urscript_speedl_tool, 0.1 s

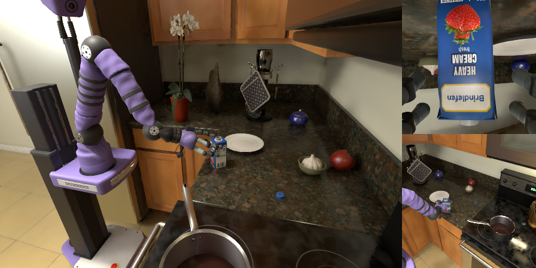R 39 402 746, 90 38 20, -22 0 98, 85, tips 18 -50 146, 18 50 147, -18 50 147, -18 -50 147. Camera 499, -1 43 90, 100 3 0

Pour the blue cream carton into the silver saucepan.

speedl(in_tool([0.034, 0.002, 0.057, 0.00, 0.00, 0.00]), a=5)
rq_move(83)
set_thumb([0.000, 0.000, 0.000])
set_index([0.000, 0.000, 0.000])
set_middle([0.000, 0.000, 0.000])
set_ring([0.000, 0.000, 0.000])
